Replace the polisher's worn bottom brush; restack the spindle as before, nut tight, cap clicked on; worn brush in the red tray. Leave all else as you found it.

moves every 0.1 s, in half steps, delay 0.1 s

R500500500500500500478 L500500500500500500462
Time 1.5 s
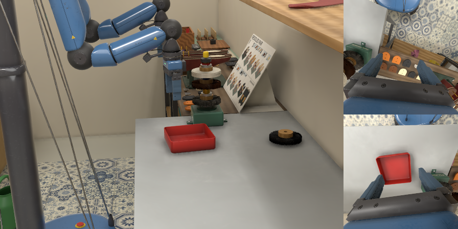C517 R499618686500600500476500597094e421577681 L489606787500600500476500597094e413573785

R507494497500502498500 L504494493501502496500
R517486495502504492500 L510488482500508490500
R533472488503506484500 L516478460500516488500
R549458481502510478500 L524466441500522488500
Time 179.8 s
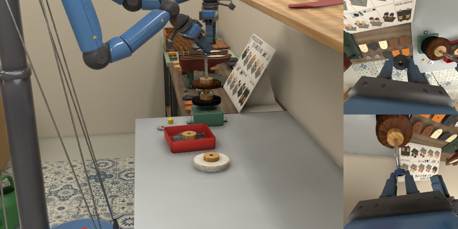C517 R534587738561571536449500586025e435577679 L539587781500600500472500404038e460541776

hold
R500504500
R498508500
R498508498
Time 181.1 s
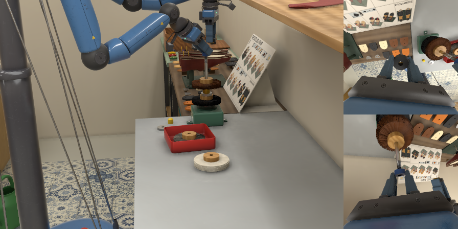C517 R534590738561571536449500586025e433578678 L539587781500600500472500404038e460541776

R502526502
R502524502
R502518500
R500512500
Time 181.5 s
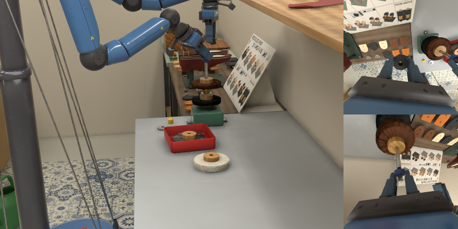C517 R534596738561571536449500586025e432578678 L539587781500600500472500404038e460541776

R498508500
R495504497
R493504496
R495502497
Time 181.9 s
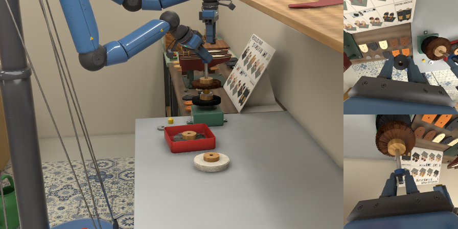C517 R533597738561570536449500586025e431578677 L539587781500600500472500404038e460541776

R496504497
R498506500
R498504500
hold
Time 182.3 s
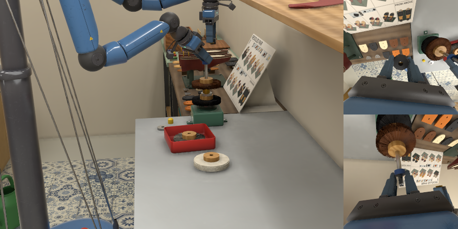C517 R533598738561570536449500586025e431578677 L539587781500600500472500404038e460541776

hold
R498516500
R498534500
R498550500
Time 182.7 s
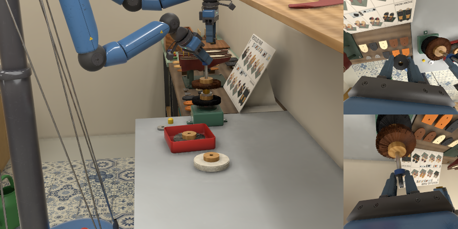C517 R533601738561571536449500586025e430578677 L539587781500600500472500404038e460541776

R500560500
R500548500
R498528500
R498512500
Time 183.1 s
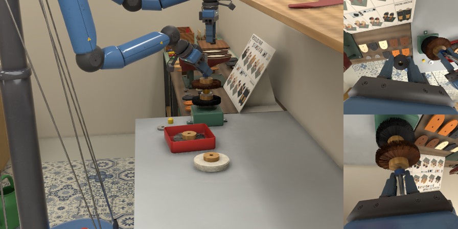C517 R533612738561571536449500586025e429579676 L539587781500600500472500404038e460541776

hold
hold
R500500500500500500519
hold
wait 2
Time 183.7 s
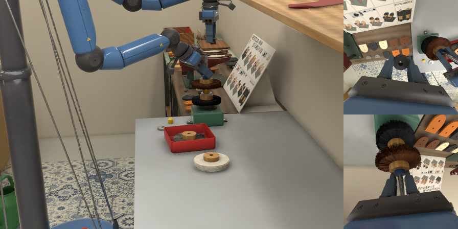C517 R533613738561570536449500586028e429579676 L539587781500600500472500404038e460541776

hold
R500500500
R493496495
R480492488
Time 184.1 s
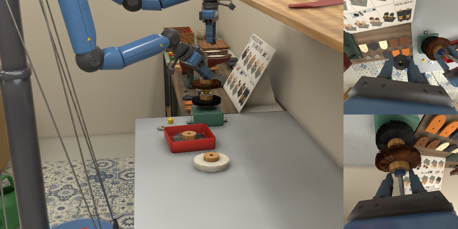C517 R533613737561571536449500586044e428579675 L539587781500600500472500404038e460541776

R462484476
R440476464
R438480453500502500526
R454490446500504500500
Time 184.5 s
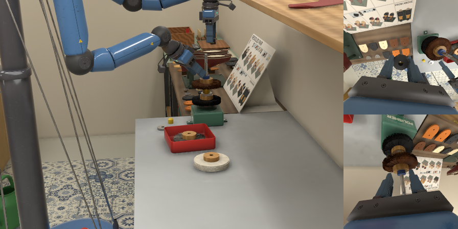C517 R522609730561571535450500587044e418580669 L539587781500600500472500404038e460541776

R474506436500510500500
R491524423500520500500
R501534413500524500500
R504538407500526500500
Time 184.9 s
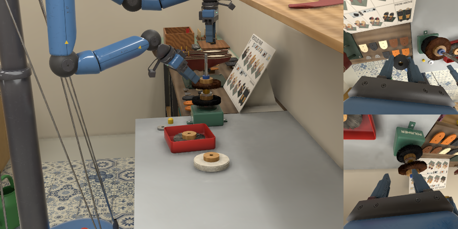C517 R518613713565571528461500592070e407579664 L539587781500600500472500404038e460541776

R503538403500526500500
R501538400500526500500
R499538400500526500500
R501538402498528500500
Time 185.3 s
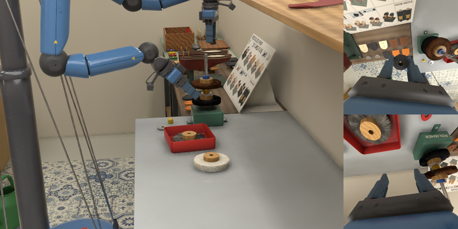C517 R518622691569571515480499598070e400578664 L539587781500600500472500404038e460541776

R503540403498528500500
R503540403500526500500
R501538400500526500500
R501538400498526500500
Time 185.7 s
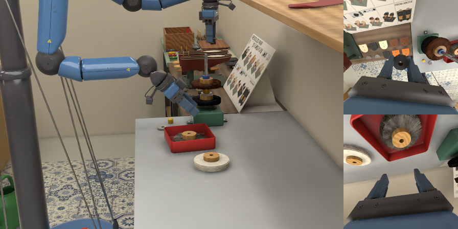C517 R518631669571571500500499600070e398578668 L539587781500600500472500404038e460541776

R501538402498526500500
R501538400498526500500
R501538402500526500500
R500538406500526500500
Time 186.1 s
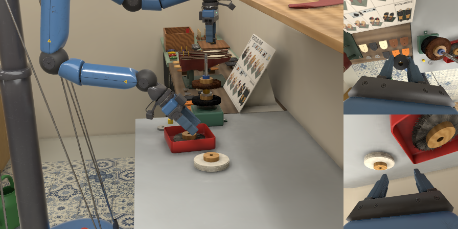C517 R518639648569571487519499598070e401579671 L539587781500600500472500404038e460541776

R501530421498522500500
R501520443498516500500
R500512467
R500504488500504500500
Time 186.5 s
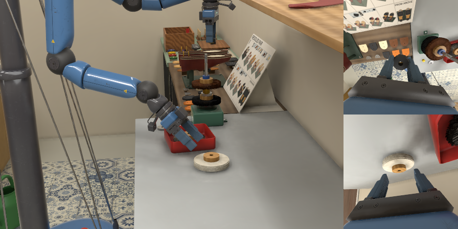C517 R518645635568570478531500595070e406579672 L539587781500600500472500404038e460541776

hold
hold
R500498500
hold
hold
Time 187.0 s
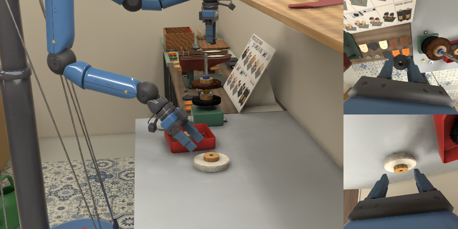C517 R518644634567571478532500595070e406579672 L539587781500600500472500404038e460541776

R513508494
R531518490
R546528485
R556534483
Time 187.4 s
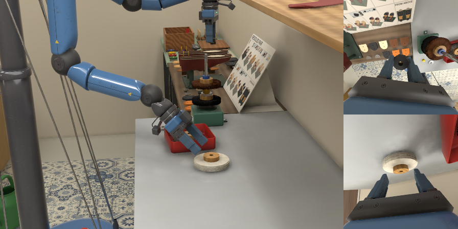C517 R524648632567570478532500595070e413580669 L539587781500600500472500404038e460541776

R546526485
R528514491
R511506496
hold
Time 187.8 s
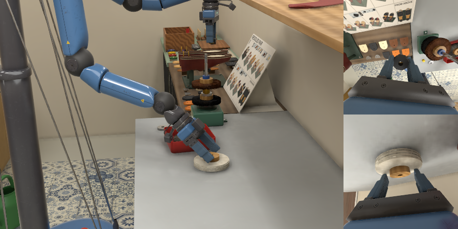C517 R532653630567570478532500595070e422580666 L539587781500600500472500404038e460541776

hold
hold
R500500500500500502460
R500500500500500502460
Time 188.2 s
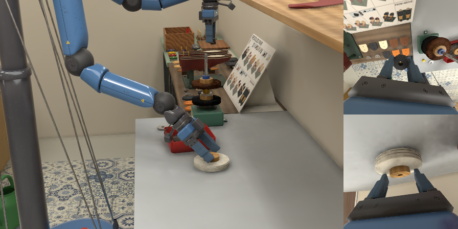C517 R531653630567571478532500595070e422580666 L539587781500600500472500404038e460541776

R500500500500500500460
R500500500500500498460
R498498500500500500460
R498498500500500500490
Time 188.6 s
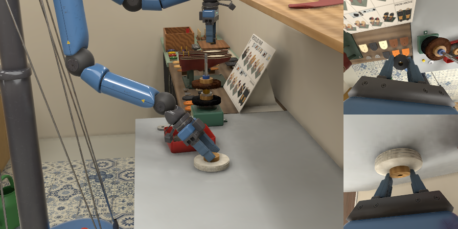C517 R531653630567571478532500595048e422580666 L539587781500600500472500404038e460541776

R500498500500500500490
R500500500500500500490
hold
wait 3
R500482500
